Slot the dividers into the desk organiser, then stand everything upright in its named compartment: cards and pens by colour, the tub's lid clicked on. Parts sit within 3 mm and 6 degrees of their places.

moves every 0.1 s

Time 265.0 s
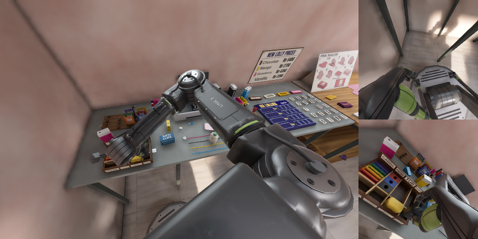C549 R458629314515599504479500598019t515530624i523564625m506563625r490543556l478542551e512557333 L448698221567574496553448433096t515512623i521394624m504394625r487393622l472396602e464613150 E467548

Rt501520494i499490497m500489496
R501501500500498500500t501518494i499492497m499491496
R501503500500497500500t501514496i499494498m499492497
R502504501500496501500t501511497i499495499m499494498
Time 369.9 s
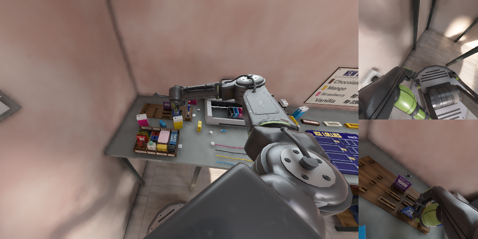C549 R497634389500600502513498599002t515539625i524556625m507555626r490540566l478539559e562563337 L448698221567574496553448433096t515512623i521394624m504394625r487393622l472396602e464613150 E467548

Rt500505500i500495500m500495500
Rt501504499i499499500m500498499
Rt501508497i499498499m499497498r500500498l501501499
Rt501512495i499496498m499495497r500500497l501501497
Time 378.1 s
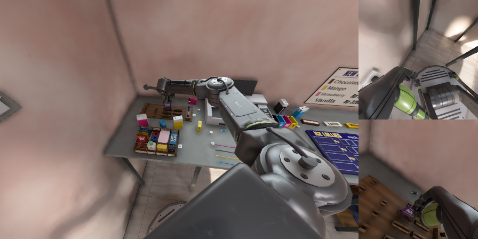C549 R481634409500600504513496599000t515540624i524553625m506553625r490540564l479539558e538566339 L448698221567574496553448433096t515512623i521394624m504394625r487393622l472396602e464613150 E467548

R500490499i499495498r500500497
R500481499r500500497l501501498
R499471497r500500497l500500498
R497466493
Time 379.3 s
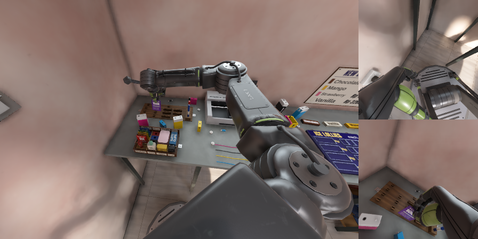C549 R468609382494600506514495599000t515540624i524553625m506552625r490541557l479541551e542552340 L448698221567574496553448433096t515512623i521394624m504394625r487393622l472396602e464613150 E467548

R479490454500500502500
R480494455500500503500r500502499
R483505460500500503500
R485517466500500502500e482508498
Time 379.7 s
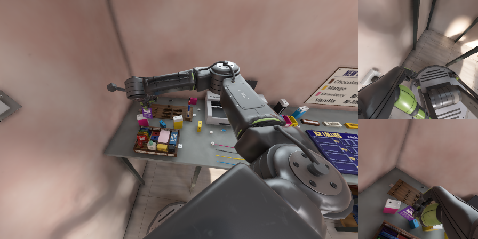C549 R458607361489599507514494599000t515540624i524553625m506552625r490543556l478542551e536553340 L448698221567574496553448433096t515512623i521394624m504394625r487393622l472396602e464613150 E467548

R490527477500500501500
R494531486
R498529493
R499520498500500501500
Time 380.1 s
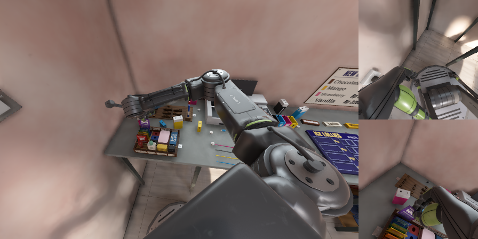C549 R455619354489599507514494599000t515540624i524553625m506552625r490543556l478542551e531559339 L448698221567574496553448433096t515512623i521394624m504394625r487393622l472396602e465613150 E467548

R500510499
hold
hold
hold
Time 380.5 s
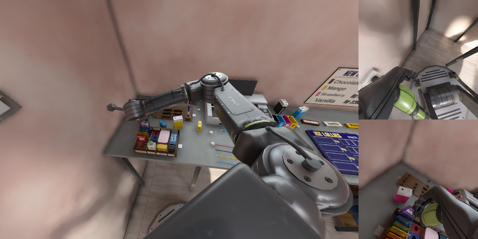C549 R455622354488599507514494599000t515540624i524553625m506552625r490543556l478542551e531561339 L448698221567574496553448433096t515512623i521394624m504394625r487393622l472396602e464613150 E467548

R500502499499498499500
R500505498498496498500
R500507498
R500506499
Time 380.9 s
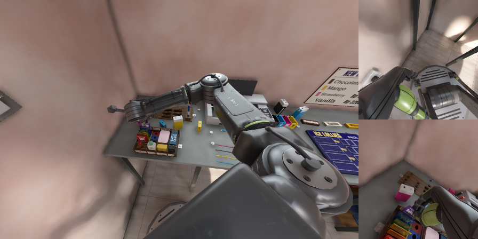C549 R455624353489599505510496599000t515540624i524553625m506552625r490543556l478542551e531562338 L448698221567574496553448433096t515512623i521394624m504394625r487393622l472396602e465613150 E467548

R500505500
R501504500
R503503499
R504502499e503497501
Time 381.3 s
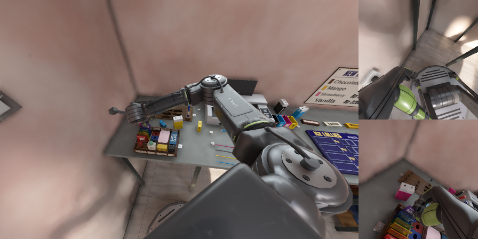C549 R455626353489599505510496599000t515540624i524553625m506552625r490543556l478542551e531563338 L448698221567574496553448433096t515512623i521394624m504394625r487393622l472396602e465613150 E467548

R502502500500500498500
R498503500500500496500
R494504500499500494500
R493506500499500493500
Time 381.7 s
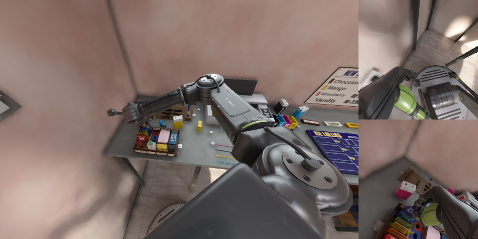C549 R455628354495600505510496599000t515540624i524553625m506552625r490543556l478542551e528562338 L448697221567574496553448433096t515512623i521394624m504394625r487393622l472396602e464613150 E467548

R494505500499500493500
R496503500499500495500
R498500500
Rt500510496i499497499m500494497
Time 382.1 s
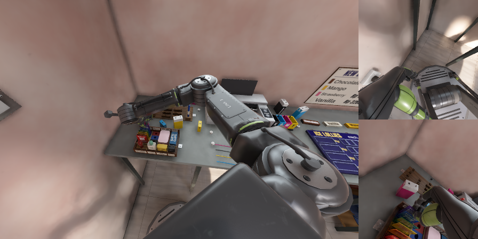C549 R453629354502600503510497599000t515540624i524553625m506552625r490543556l478542551e523563337 L448698221567574496553448433096t515512623i521394624m504394625r487393622l472396602e465613150 E467548

hold
R500499500
hold
Rt500507498m499496498
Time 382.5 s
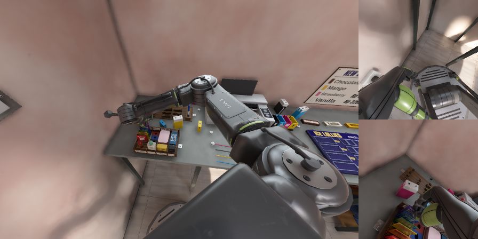C549 R453629354502600503510497599000t515540624i523553625m507552625r490543556l478542551e523563337 L448698221567574496553448433096t515512623i521394624m504394625r487393622l472396602e465613150 E467548

R501500500t500503499i500499499m500499499
Rt500499500i500501500m500501500
R501500500t500497500i500504500m500503500
R501498500t500495500i500505500m500505500
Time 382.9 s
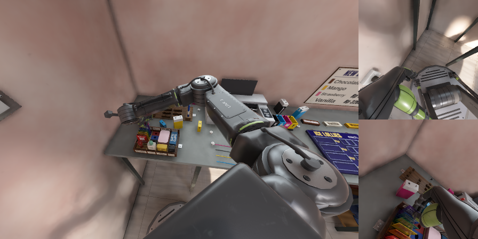C549 R453630354502600503510497599002t515538624i524556625m506555625r490543556l478542551e523563337 L448698221567574496553448433096t515512623i521394624m504394625r487393622l472396602e465613150 E467548

R502490501t500494500i500506500m500507500r500498504l500499504
R506482504500498500500t500494500i500506500m500507500l500499503
R517478512500495500500t500494500i500506500m500507500r500498507l501498506
R528480520500492500500l500500503e537485508
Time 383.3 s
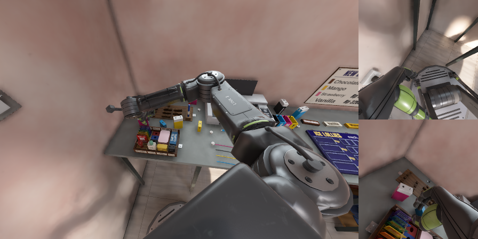C549 R458623358502600503505496600018t515531624i524563625m506563625r490541562l479540556e528560338 L448698221567574496553448433096t515512623i521394624m504394625r487393622l472396602e465613150 E467548

R537484527500490500500r500500504l500500503e547484507
R542490531499489500500r500500502l500500502
R543493533499488500500r500500502
R543494534499487500500r500500502
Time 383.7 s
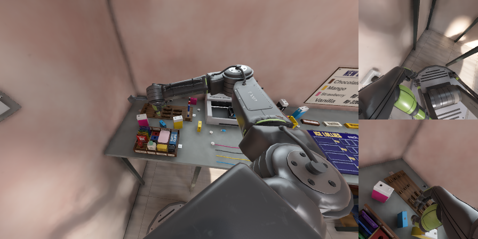C549 R475619371501600502488498599020t515529624i524565625m507565625r490540565l478540558e549555340 L448698221567574496553448433096t515512623i521394624m504394625r487393622l472396602e464613150 E467548

R543494533499487500500l501500501e551494493
R544494533500487501500e547495490
R543494533500487501500e542497489
R544495534500488500500l500499501e537499488
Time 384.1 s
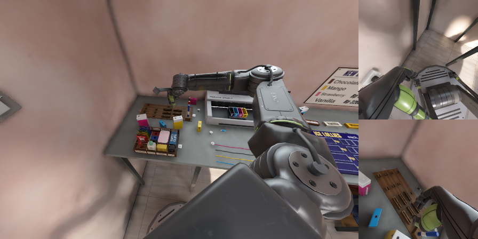C549 R494617385500600501469499595021t515529624i524565625m507565625r490541566l479540559e570554336 L448698221567574496553448433096t515512623i521394624m504394625r487393622l472396602e464613150 E467548

R543495534500488500500e531498488
R542495533499487500500
R541494532499487500500
R539495530500488500500
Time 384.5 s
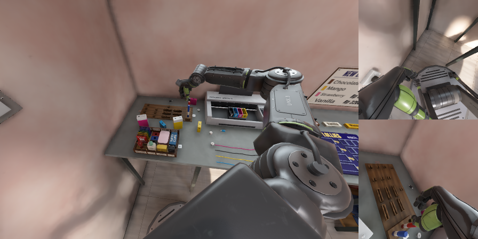C549 R512616399500600500453500588021t515529624i524565625m507565625r490541566l479539560e581554331 L448699221567574496553448433096t515512623i521394624m504394625r487393622l472396602e464613150 E467548

R530495523501491500500
R519497515500494500500
R508498506
R502499501
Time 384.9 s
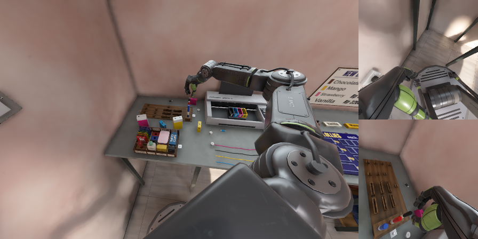C549 R519615405500600499446500584021t515529624i524565625m507565625r490541566l479539560e583555329 L448699221567574496553448433096t515512623i521394624m504394625r487393622l472396602e464613150 E467548

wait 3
R499499499
R498499498
hold
hold
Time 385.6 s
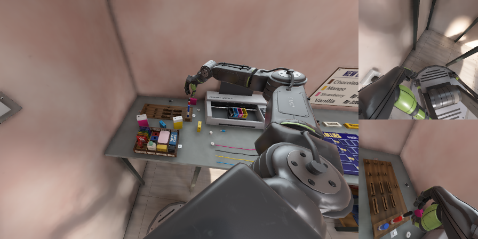C549 R519615405500600499446500584021t515529624i524565625m507565625r490541566l479539560e583555329 L448699221567574496553448433096t515512623i521394624m504394625r487393622l472396602e464613150 E467548

hold
R499507500501500499500
R499516500
R499520499
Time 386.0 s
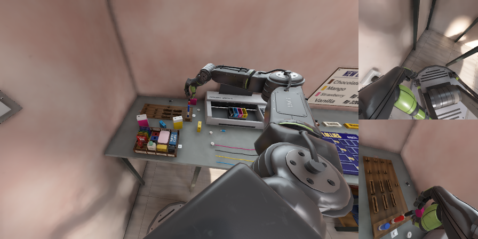C549 R519619405501600500446500584021t515529624i524565625m507565625r490541566l479539560e582556330 L448699221567574496553448433096t515512623i521394624m504394625r487393622l472396602e464613150 E467548

R499518499t500504500i500497500m500495500
R499514499
R499510499i500497500m500495500
R499504499t500503500i500496500m500496500
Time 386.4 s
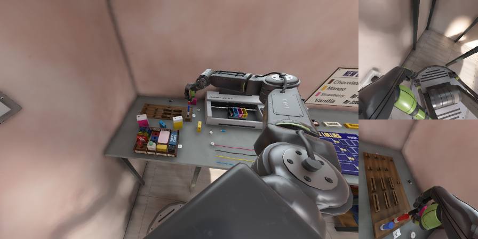C549 R519626405501600500446500584012t515533624i524561625m507560625r490541566l479539560e581558330 L448699221567574496553448433096t515512623i521394624m504394625r487393622l472396602e464613150 E467548

R500501499t500503500m500498500
Rt500501500i500501500
Rt500503499i500499500m500498499r500500498l500501498
Rt500501500m500499500r500499500l500500499
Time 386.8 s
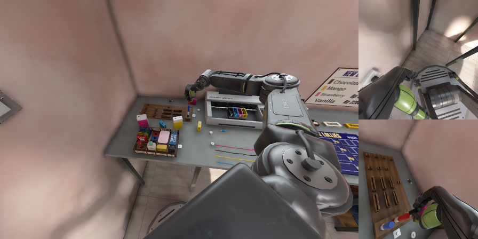C549 R519626405501600500446500584008t515536624i524560625m507557625r490540565l479539559e581558330 L448699221567574496553448433096t515512623i521394624m504394625r487393622l472396602e464613150 E467548

Rt500502500m500498500r500500498l500500498
R499497499r500500497l500500498
R499490499t500503499i500498499l501501498e501494500
R499481499m500498499r500501498l501501498e503491499
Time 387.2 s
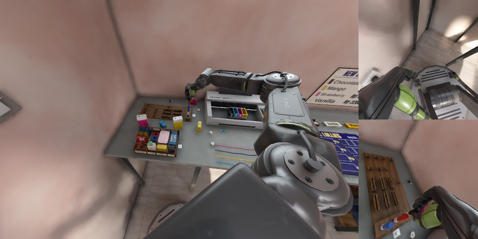C549 R519623405501600500446500584006t515536624i524559625m507556625r490540562l479540557e581557330 L448698220567574496553448433096t515512623i521394624m504394625r487393622l472396602e464613150 E467548

R496472498500499500500t500503499r500501498e503491499
R491468495499498500500e500491500
R479471489497496500500i499499500l500500499e494491503
R469479484495494500500e488493506
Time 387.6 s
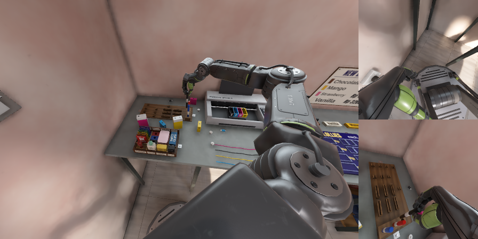C549 R513611401500600497443502582006t515536624i524559625m507556625r490541561l479540555e581553330 L448698221567574496553448433096t515512623i521394624m504394625r487393622l472396602e464613150 E467548

R467488482495493500500e486495507
R471493484496494500500
R476496487496495499500
R479496488496496500500
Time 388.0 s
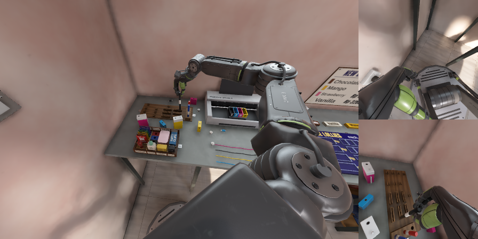C549 R503609396501600492437507577006t515536624i523559625m507556625r490541561l479540555e575551333 L448698221567574496553448433096t515512623i521394624m504394625r487393622l472396602e464613150 E467548

R473496483496495500500
R464496476495492500500
R460495470493491500500
R460495466493491500500e478496507
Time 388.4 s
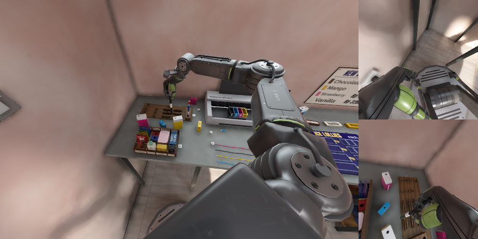C549 R487607384503598483428514568006t515536624i523559625m507556625r490541561l479540555e568551336 L448698221567574496553448433096t515512623i521394624m504394625r487393622l472396602e464613150 E467548

R463495462493490499500e478493506
R467495461493490500500
R474495465494492500500
R481495470495494500500
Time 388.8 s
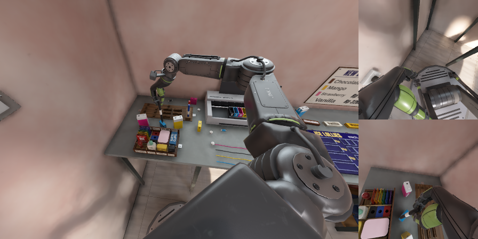C549 R474605369506596474420520556006t515536624i523559625m507556625r490541561l479540555e560549338 L448697221567574496553448433096t515512623i521394624m504394625r487393622l472396602e464613150 E467548

R487497476496495500500
R489499479497496500500
R486500474496495500500
R482503466495493500500
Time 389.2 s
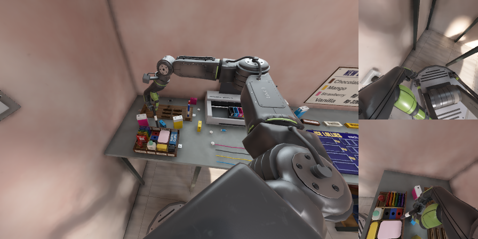C549 R469605360508595470417523550006t515536624i523559625m507556625r490541561l479540555e557549338 L448697221567574496553448433096t515512623i521394624m504394625r487393622l472396602e464613150 E467548

R482511465495493500500e488503502
R484518470495494500500
R490520481
R496518491498498500500
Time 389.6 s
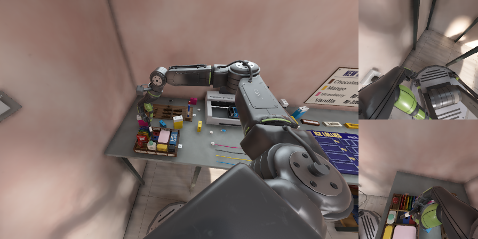C549 R463612348511593465413526541006t515536624i523559625m507556625r490541561l479540555e553552339 L448698221567574496553448433096t515512623i521394624m504394625r487393622l472396602e464613150 E467548

R499510497
R500503499500500500500
hold
hold
hold
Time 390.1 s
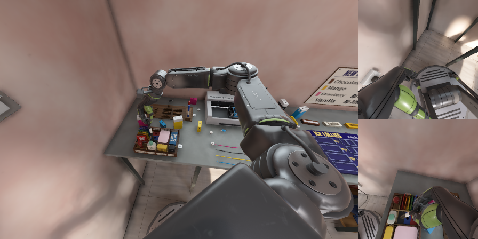C549 R462615347511593464412526541006t515536624i523559625m507556625r490541561l479540555e552554339 L448698221567574496553448433096t515512623i521394624m504394625r487393622l472396602e464613150 E467548

hold
hold
R501498500
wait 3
R501503500499501501500
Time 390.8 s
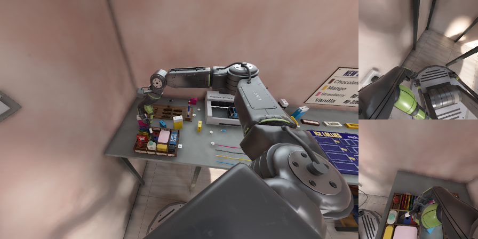C549 R462615347511593464412526541006t515536624i523559625m507556625r490541561l479540555e552553339 L448698221567574496553448433096t515512623i521394624m504394625r487393622l472396602e464613150 E467548

R501507501497502502500
R501507501
R500505500
R500504500
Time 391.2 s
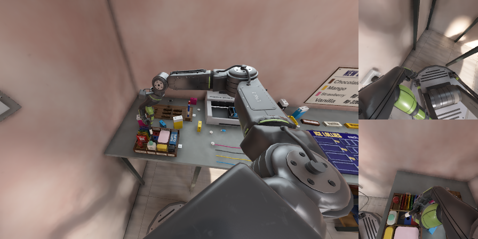C549 R463618347509592462413526542006t515536624i523559625m507556625r490541561l479540555e553556339 L448698221567574496553448433096t515512623i521394624m504394625r487393622l472396602e464613150 E467548

R500504500
R499503501
R499502502
R500501499503500501500
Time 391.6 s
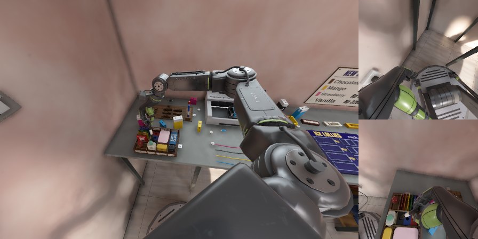C549 R462619348509592462413526541006t515536624i523559625m507556625r490541561l479540555e552557339 L448698221567574496553448433096t515512623i521394624m504394625r487393622l472396602e464613150 E467548

R502500495506500502500
R504498489510500503500
R505498485511500503500
R503498488507500502500e509493499
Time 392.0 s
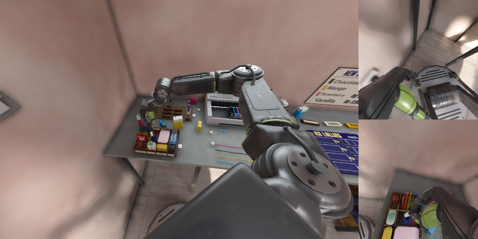C549 R464619344505597475412516544006t515536624i523559625m507556625r490541561l479540555e557555339 L448698221567574496553448433096t515512623i521394624m504394625r487393622l472396602e464613150 E467548

R501498495503500501500e503495500
hold
hold
R503501491507500502500
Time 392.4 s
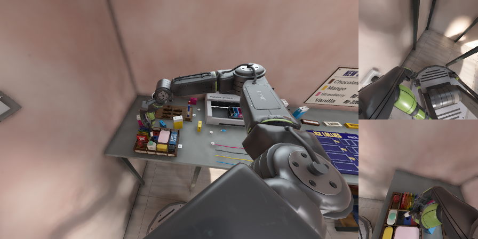C549 R464619344504597477412514545006t515536624i523559625m507556625r490541561l479540555e558554339 L448698221567574496553448433096t515512623i521394624m504394625r487393622l472396602e464613150 E467548

R506503481514500504500
R506505480514500504500
R504507486510500504500i500499500m500499500
R502509492506500503500t500501500m500499500
